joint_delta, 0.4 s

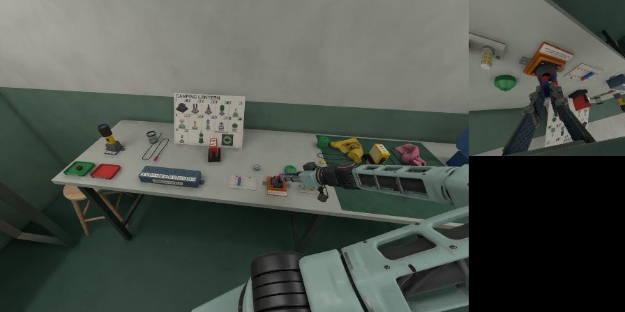R joints 111 56 58 121 8 16 86, 408 -316 90, 71 18 -68, -25 97 -1, 13. Torso joints 347. Base. Camera -2 103 691, 69 -28 -66, -38 -92 0

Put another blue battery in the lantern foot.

R493507497506500485498487 B500500500
